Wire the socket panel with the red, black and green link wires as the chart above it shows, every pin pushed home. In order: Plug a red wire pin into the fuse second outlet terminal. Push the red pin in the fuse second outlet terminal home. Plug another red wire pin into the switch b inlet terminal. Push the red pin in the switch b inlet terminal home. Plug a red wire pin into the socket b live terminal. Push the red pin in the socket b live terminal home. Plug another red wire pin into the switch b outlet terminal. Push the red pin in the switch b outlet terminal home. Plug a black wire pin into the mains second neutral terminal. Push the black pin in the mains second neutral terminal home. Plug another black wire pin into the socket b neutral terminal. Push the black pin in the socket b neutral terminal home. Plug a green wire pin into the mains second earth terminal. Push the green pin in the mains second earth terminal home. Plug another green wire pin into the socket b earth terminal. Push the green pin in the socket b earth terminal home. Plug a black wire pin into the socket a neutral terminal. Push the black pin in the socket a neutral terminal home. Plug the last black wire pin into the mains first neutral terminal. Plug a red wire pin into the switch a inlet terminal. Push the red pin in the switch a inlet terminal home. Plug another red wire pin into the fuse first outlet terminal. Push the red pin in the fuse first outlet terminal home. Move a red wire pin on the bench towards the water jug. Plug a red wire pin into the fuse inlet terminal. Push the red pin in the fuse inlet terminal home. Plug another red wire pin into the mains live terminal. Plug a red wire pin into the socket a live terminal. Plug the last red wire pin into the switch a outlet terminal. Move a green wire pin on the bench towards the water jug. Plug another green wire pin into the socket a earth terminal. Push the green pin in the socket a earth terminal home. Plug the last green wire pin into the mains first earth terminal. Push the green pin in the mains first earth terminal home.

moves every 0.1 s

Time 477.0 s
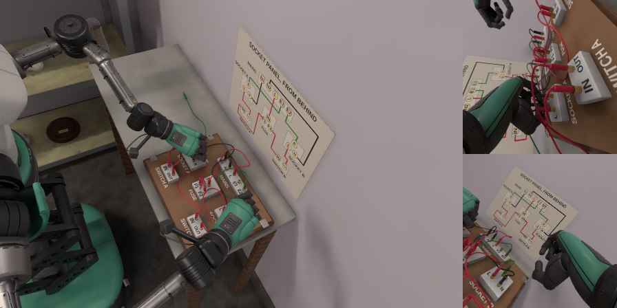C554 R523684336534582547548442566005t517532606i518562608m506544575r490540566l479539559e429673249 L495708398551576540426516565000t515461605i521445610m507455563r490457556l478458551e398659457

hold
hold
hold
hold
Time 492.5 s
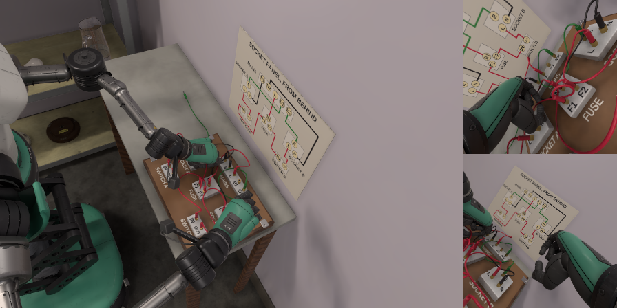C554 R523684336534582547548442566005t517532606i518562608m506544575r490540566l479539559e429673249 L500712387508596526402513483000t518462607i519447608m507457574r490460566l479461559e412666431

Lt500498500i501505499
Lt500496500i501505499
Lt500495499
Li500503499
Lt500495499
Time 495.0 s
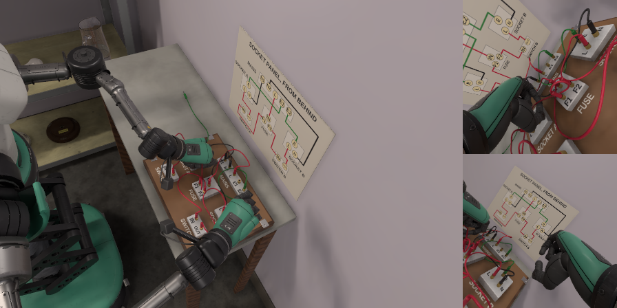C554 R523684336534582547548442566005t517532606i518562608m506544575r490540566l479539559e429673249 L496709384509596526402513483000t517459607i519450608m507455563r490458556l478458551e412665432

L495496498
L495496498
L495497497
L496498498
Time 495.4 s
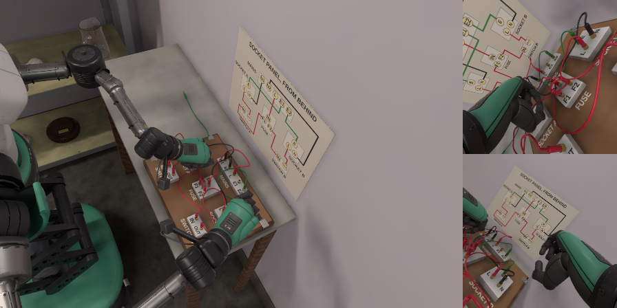C554 R523684336534582547548442566005t517532606i518562608m506544575r490540566l479539559e429673249 L495708384509596526402513483000t517459607i519450608m507455563r490457556l478458551e411664433

L497498498
hold
hold
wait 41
L499498499
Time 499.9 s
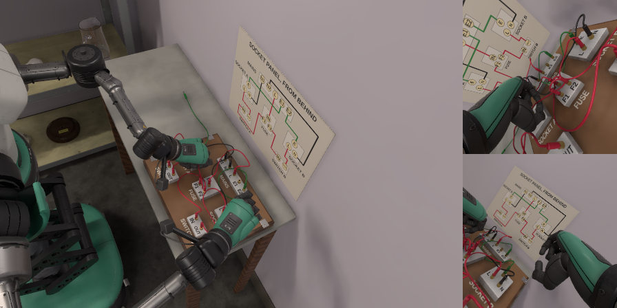C554 R523684336534582547548442566005t517532606i518562608m506544575r490540566l479539559e429673249 L494708383508596526402513483000t517459607i519450608m507455563r490457556l478458551e411664433

L498497499
L497497499
L496496499
L496496498
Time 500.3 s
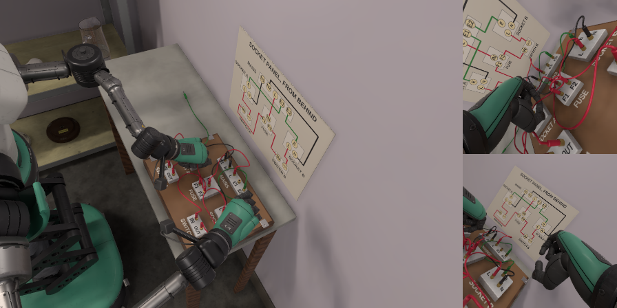C554 R523684336534582547548442566005t517532606i518562608m506544575r490540566l479539559e429673249 L493707383508596526402513483000t517459607i519449608m507455563r490457556l478458551e411664433

L496495498
L495495498
L495495498
L496496498
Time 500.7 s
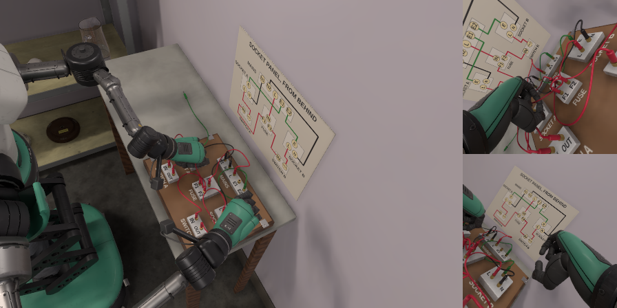C554 R523684336534582547548442566005t517532606i518562608m506544575r490540566l479539559e429673249 L491705382509596526402513483000t517459607i519450608m507455563r490457556l478458551e411663434

L496496498
L496496498
L496496499
L496496499
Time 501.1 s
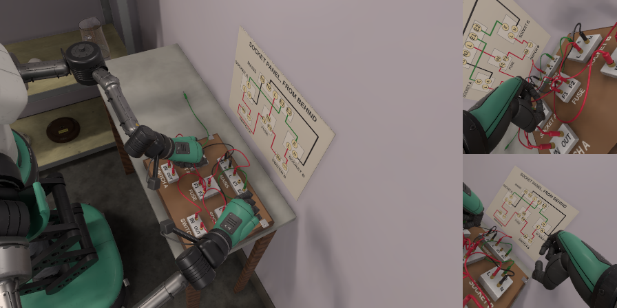C554 R523684336534582547548442566005t517532606i518562608m506544575r490540566l479539559e429673249 L490704381509596526402513483000t517459607i519449608m507455563r490457556l478458551e411663434

L496496499
L496496499
L496496498
L496496498
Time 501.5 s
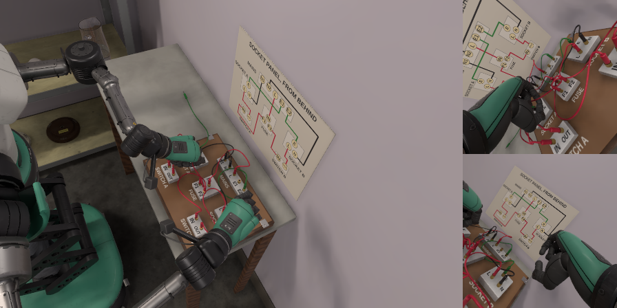C554 R523684336534582547548442566005t517532606i518562608m506544575r490540566l479539559e429673249 L488702380509596526402513483000t517459607i519449608m507455563r490457556l478458551e411662434

L496496498
L496496499
L496496499
L496495499e500495500
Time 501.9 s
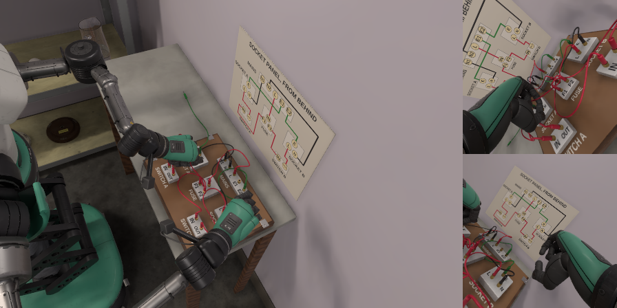C554 R523684336534582547548442566005t517532606i518562608m506544575r490540566l479539559e429673249 L487701380509596526402513483000t517459607i519449608m507455563r490457556l478458551e411661434

L496496498e500493499
L497497499e500496500
L498498499
hold
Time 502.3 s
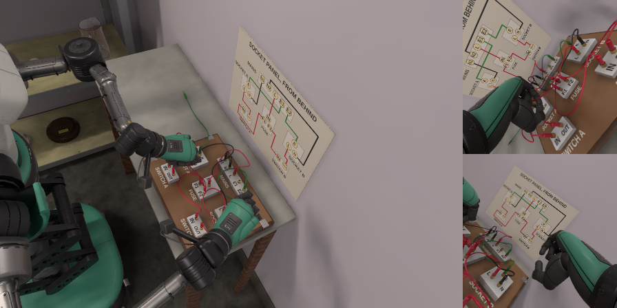C554 R523684336534582547548442566005t517532606i518562608m506544575r490540566l479539559e429673249 L485700379508596526402513483000t517459607i519449608m507455563r490457556l478458551e411660435

L499499500
hold
hold
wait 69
L501501500
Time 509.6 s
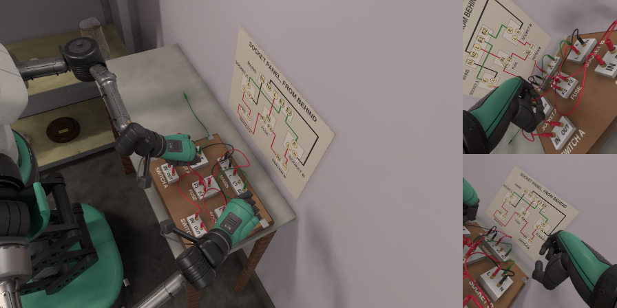C554 R523684336534582547548442566005t517532606i518562608m506544575r490540566l479539559e429673249 L485699379508596526402513483000t517459607i519450608m507455563r490457556l478458551e411660435

L503502500
L505504501
L506506501
L507508501
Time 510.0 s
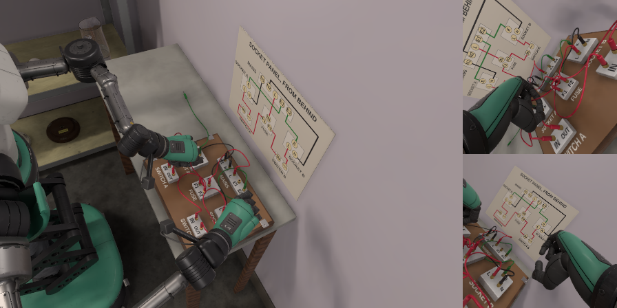C554 R523684336534582547548442566005t517532606i518562608m506544575r490540566l479539559e429673249 L487701379508596526402513483000t517459607i519450608m507455563r490457556l478458551e411661434

L507507501
L505506501
L503504500
L502501500
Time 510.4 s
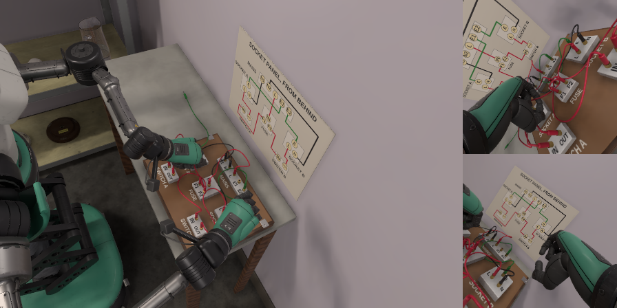C554 R523684336534582547548442566005t517532606i518562608m506544575r490540566l479539559e429673249 L489704380508596526402513483000t517459607i519450608m507455563r490457556l478458551e411662433

hold
hold
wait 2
L500500500i501507496
L501500501t501498497i500501497m499500502r500501502l501501502
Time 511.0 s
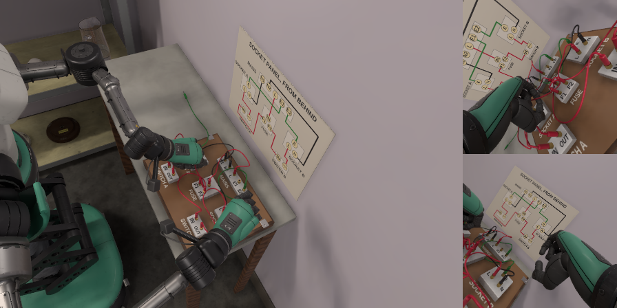C554 R523684336534582547548442566005t517532606i518562608m506544575r490540566l479539559e429673249 L490704380508596526402513483000t517459607i520449608m507455563r490457556l478458551e411662433

L502500501t501506499i499492499m499501509r500502506l501502505
L503500502t501510501i499488500m499500508r500502509
L503500501i499490501m500500507l500501504
L503500502t500505501m500501503r500501505
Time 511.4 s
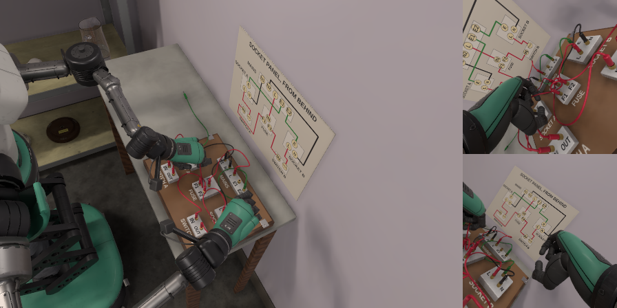C554 R523684336534582547548442566005t517532606i518562608m506544575r490540566l479539559e429673249 L491704381508596526402513483006t518468608i518438608m506456572r490459565l479461557e412662433

L503499501t499502499m500500502r500500502l500500502
L504498502t500500499m500500502r500500501l500500502
L504496502t500500499
L503494502
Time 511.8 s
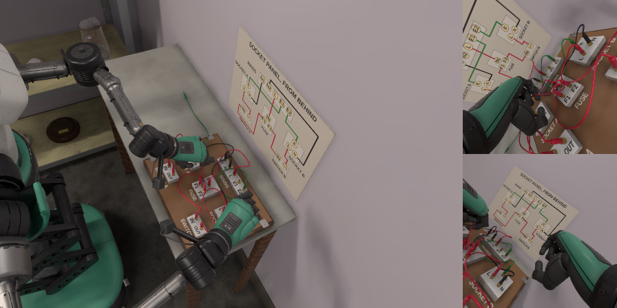C554 R523684336534582547548442566005t517532606i518562608m506544575r490540566l479539559e429673249 L493703381508596526402513483007t518469606i518437608m506456574r490459566l478461559e412662432

L503492502l501500501
L503491502
L503491503
L503490503
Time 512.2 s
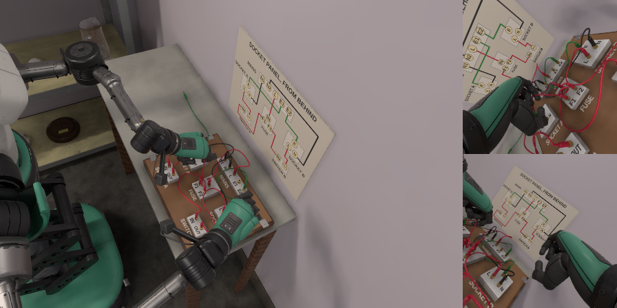C554 R523684336534582547548442566005t517532606i518562608m506544575r490540566l479539559e429673249 L494700382508596526402513483007t518468606i518437608m506456574r490459566l479461559e412661432

L503487504
L503486504
L503488504
L502491503
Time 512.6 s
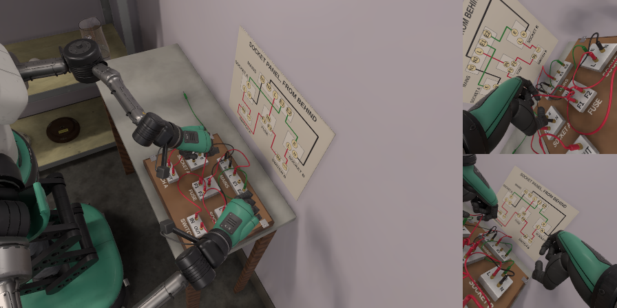C554 R523684336534582547548442566005t517532606i518562608m506544575r490540566l479539559e429673249 L495695384508596526402513483007t518468606i518437608m506456574r490459566l479461559e411659432

L501495502
L500498501
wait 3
L500500501499502500500
L501500502499505499500e497497508
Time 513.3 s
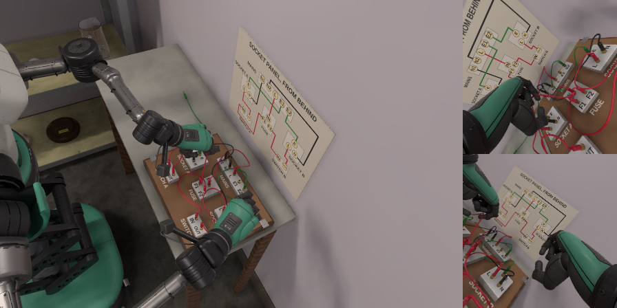C554 R523684336534582547548442566005t517532606i518562608m506544575r490540566l479539559e429673249 L495694384509596526402513484007t518468606i518437608m506456574r490459566l479461559e411659433

L502500503498509499500e495494513
L502500504497513500500
L502501505496516500500
L503501505495517499500e491503523
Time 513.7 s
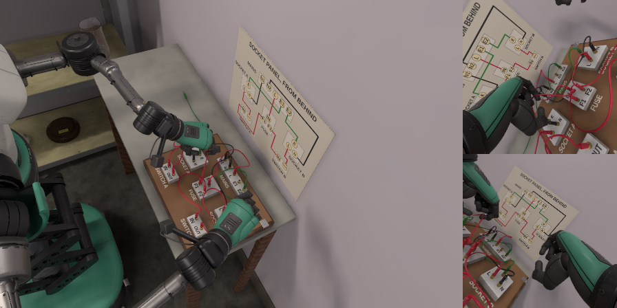C554 R523684336534582547548442566005t517532606i518562608m506544575r490540566l479539559e429673249 L497694386514597520401514500007t518468606i518437608m506456574r490459566l479461559e409658440

L504501505495518499500e490502522
L504500506495518500500
L504501506495518500500
L504502506495518500500
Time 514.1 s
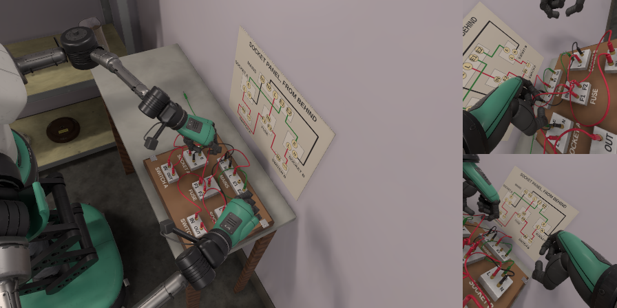C554 R523684336534582547548442566005t517532606i518562608m506544575r490540566l479539559e429673249 L498695388518598510404516525007t518468606i518437608m506456574r490459566l479461559e405661447

L504502506496518499500
L504502506496518499500
L504502505495517499500
L504502505495517499500
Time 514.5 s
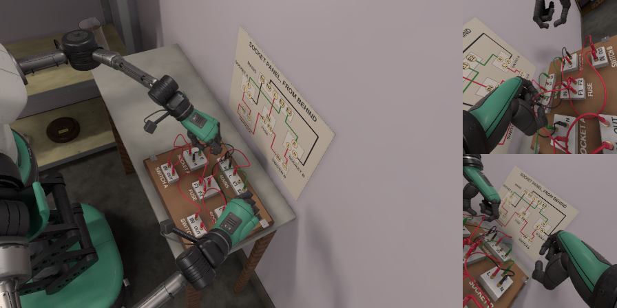C554 R523684336534582547548442566005t517532606i518562608m506544575r490540566l479539559e429673249 L500696389521598500413518545007t518468606i518437608m506456574r490459566l479461559e402666452

L504503505496516499500
L503504504496514499500
L502504502497510500500
L500503501499506500500
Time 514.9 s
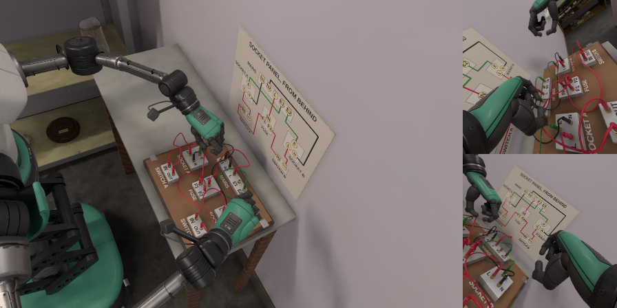C554 R523684336534582547548442566005t517532606i518562608m506544575r490540566l479539559e429673249 L502697391521597489425523562007t518468606i518437608m506456574r490459566l479461559e402671452

hold
L500500500
hold
hold
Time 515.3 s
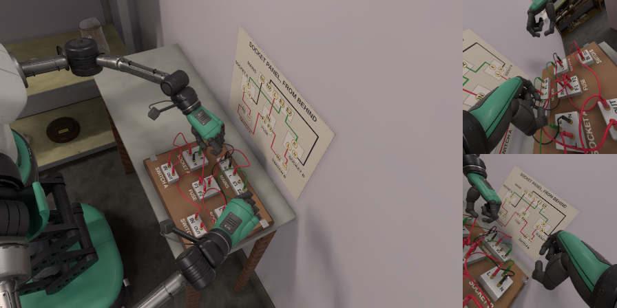C554 R523684336534582547548442566005t517532606i518562608m506544575r490540566l479539559e429673249 L502698391521597489426523564007t518468606i518437608m506456574r490459566l479461559e402672451

hold
L499501500t500499500i500501500
L499504500
L500507501
L500509501
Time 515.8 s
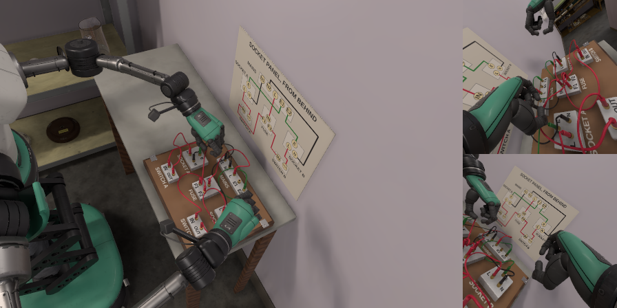C554 R523684336534582547548442566005t517532606i518562608m506544575r490540566l479539559e429673249 L502700391521597489426523564005t518468606i518438608m506456574r490459566l479461559e402673451

L500509501e499501502
L500508500
L500507500
L499507500
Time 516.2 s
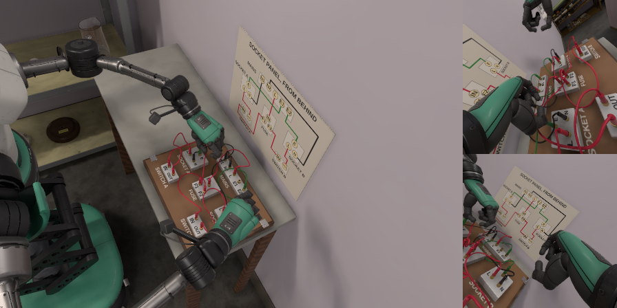C554 R523684336534582547548442566005t517532606i518562608m506544575r490540566l479539559e429673249 L502703391521597489426523564005t517467606i518438608m506456574r490459566l479461559e402673452

L499509500
L500511500
L500513500t501502501
L501514500
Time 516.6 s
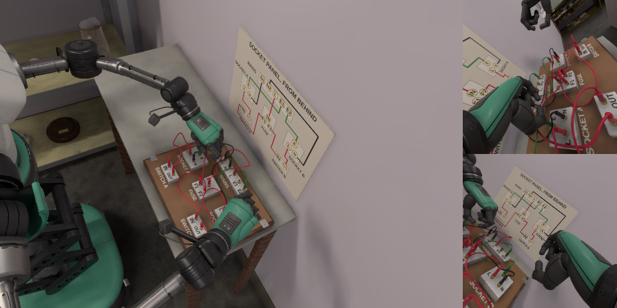C554 R522684336534582547548442566005t517532606i518562608m506544575r490540566l479539559e429673249 L501704391521597489426523564004t517466605i518438608m506456574r490459566l479461559e402674452

L501515500t501503502
L501517500
L501518500t502504503
L501520501
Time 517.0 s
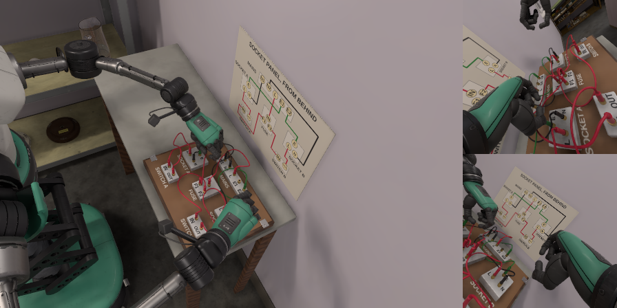C554 R522683336534582547547442566005t517532606i518562608m506544575r490540566l479539559e429673249 L501704391521597490426522564004t516466605i518438608m506456574r490459566l479461559e402674451

hold
L502521501t504505504
hold
Lt504506504
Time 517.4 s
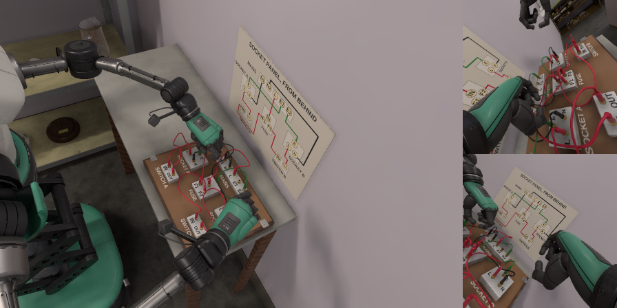C554 R522683336534582547547442566005t517532606i518562608m506544575r490540566l479539559e429673249 L501704391520597491426522564004t516466606i518438608m506456574r490459566l479461559e402674451

hold
Lt505506503
Lt505506503
hold
Lt505510503i499498499
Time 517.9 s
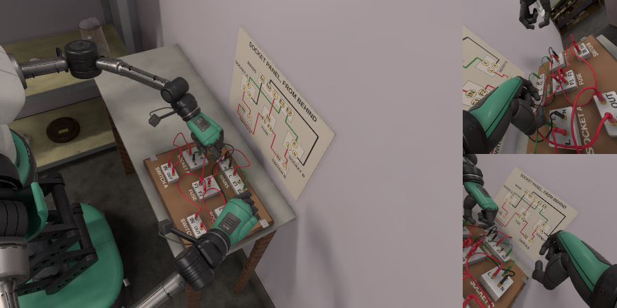C554 R522683336534581547547442566005t517532606i518562608m506544575r490540566l479539559e429673249 L501704391520598491426521564004t516467606i518438608m506456574r490459566l479461559e402674451

L501520501t506516504i499492500
L501519501t505523502i498487500
L500518501t503529504i498484504
L499516503t502528504i498487505
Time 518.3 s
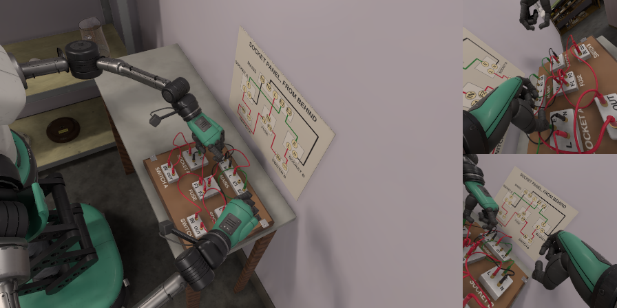C554 R522684336534581547548442566005t517532606i518562608m506544575r490540566l479539559e429673249 L502703390520598491426521564021t517477607i516425609m506456575r490459566l479461559e403673450

L499514504t502526503
L499511506t502523501
L499508506t501521500
R500500503499500501500 L501502506497500498500t499515499
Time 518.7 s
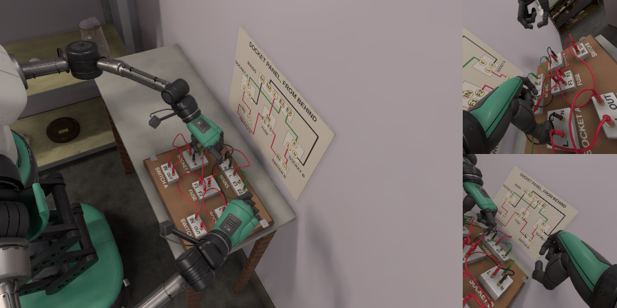C554 R523684336534582547548442566005t517532606i518562608m506544575r490540566l479539559e429673249 L501705391519598491426520564048t518500611i515418613m506456575r490459566l479461559e402674451

R498500507 L501493502t500508500
R495501513498501501500 L499491499t499493501
R492501523497502503500 L499491499t499488501
R489502534496502504500 L499492500
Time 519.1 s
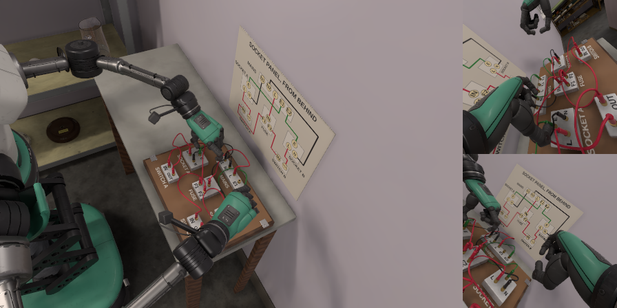C554 R521684341533584544550445567005t517532606i518562608m506544575r490540566l479539559e431671250 L501702391520597489426523564046t516498612i515418613m506456575r490459566l479461559e402674452

R487502544495503505500 L500492501t499491500
R485503550495503506500 L500491501t499491499
R484503552495503506500 L498486503500498500500
R483503552494504506500e530471525 L495481507500497501500t500498500e497487507
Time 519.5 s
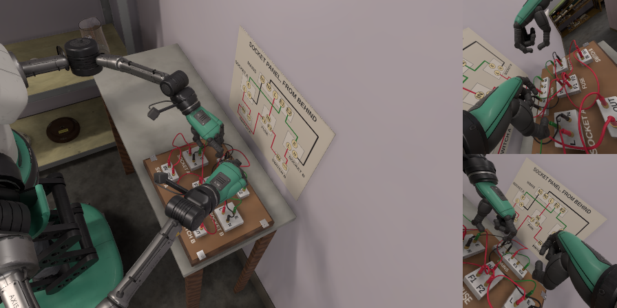C554 R514685361527589536556455569005t517532606i518562608m506544575r490540566l479539559e441662256 L501698392520597489426523563035t515487612i515418613m506456575r490459566l479461559e402672452

R483502552494504506500e531467531 L491478517500495502500t500501500e492484513
R483501552494504506500 L487478527500493503500
R483503553494504506500 L482483536501491503500t500501500
R484503552495504506500 L479491542501491503500
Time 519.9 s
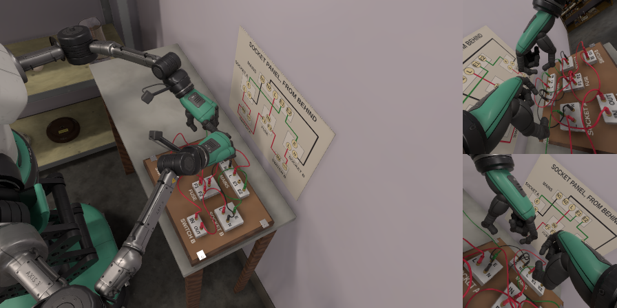C554 R506686382522594526564466569005t517532606i518562608m506544575r490540566l479539559e453649271 L495689402518598491419520556036t515488612i515418613m506456575r490459566l479461559e396666459

R484503552495503506500e522472549 L477496547500491503500
R484502552494503506500e519474554 L475499549500491503500
R483502552494504506500e515477557 L475500549500490503500
R483502552494504506500e511482558 L475501549501490504500
